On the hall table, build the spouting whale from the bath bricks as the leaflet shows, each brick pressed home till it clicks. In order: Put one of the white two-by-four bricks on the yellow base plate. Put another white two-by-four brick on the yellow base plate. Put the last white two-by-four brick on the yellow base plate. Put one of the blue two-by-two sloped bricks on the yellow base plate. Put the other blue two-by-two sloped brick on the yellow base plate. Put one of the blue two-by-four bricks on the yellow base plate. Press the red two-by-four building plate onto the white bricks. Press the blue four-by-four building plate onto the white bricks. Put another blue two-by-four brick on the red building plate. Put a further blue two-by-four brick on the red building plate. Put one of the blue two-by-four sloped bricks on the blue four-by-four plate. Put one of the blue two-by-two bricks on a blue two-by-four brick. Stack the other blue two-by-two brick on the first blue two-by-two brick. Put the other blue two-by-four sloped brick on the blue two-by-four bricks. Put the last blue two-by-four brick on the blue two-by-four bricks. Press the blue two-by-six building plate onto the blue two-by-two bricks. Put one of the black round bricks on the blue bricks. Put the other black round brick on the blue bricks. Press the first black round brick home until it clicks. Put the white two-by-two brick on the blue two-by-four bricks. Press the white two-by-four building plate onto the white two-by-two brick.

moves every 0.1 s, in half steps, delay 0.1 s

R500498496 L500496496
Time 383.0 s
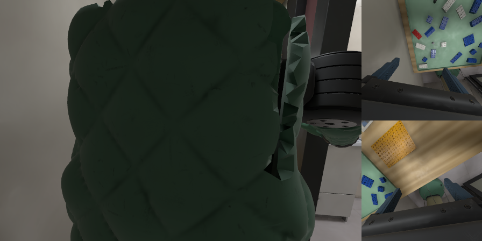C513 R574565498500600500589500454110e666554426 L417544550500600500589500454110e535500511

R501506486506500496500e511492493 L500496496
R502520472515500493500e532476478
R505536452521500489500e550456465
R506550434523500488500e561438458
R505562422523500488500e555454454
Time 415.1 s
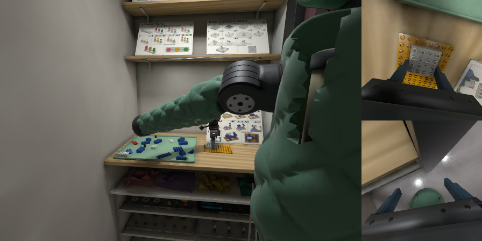C513 R647616445511594532595500468110e765564411 L557616543501600501514499599062e453557469

L500522492
hold
L501512494
L501502496e505500505
L500498498
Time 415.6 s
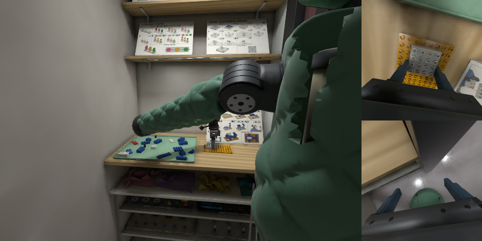C513 R647616445511594532595500467110e765564411 L557616543501600501514499599062e453557469

hold
hold
L501496496500500500500
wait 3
L502496498500500500513
hold
hold
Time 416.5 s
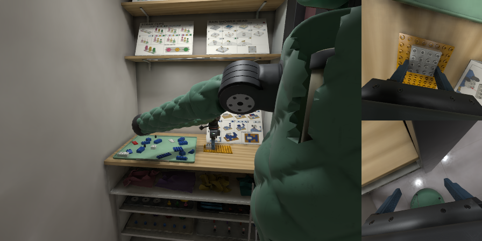C513 R647616445511594532595500468110e765564411 L557616543501600501514499599062e453556470

hold
L501494496
L497476495
L495454497
L481456494500506500500
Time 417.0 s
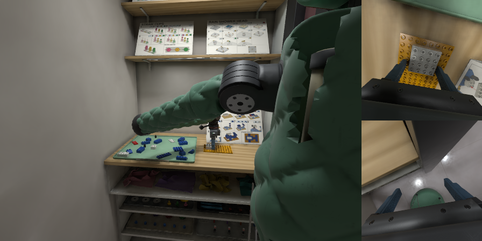C513 R647616445511594532595500467110e765564411 L556614543501600500514499599075e452556470

L461470489500512500500
L438484484500520500500
L418492482500526500500
L397498477500532500500
L385498474500536500500
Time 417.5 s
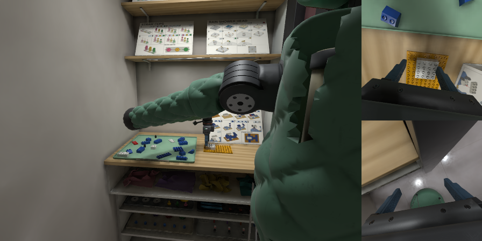C513 R647616445511594532595500468110e765564411 L543608540501600500528499596075e442546462

L379496473500538500500
L379496473500538502500
L375498472500540502500
L377498473500540500500
L379496473500538500500
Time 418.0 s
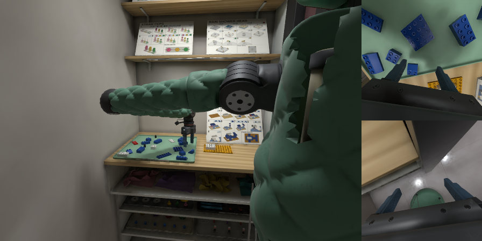C513 R647616445511594532595500467110e765564411 L510608533501600500560499580075e425521444

L379496473500538500500
L377496473500538502500
L377496473500540502500e486428454
L377496473500540500500
L379496473500538500500
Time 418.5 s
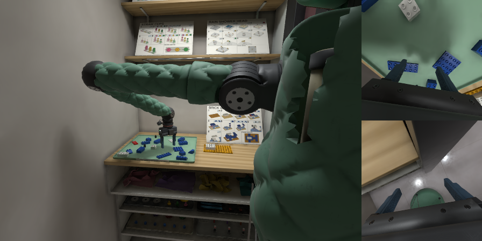C513 R647616445511594532595500467110e765564411 L480608526501600500583500556075e419495429

L375496472500538500500
L375498472500540500500
L381498473502540502500
L379496473502540502500
L385496474500536500500
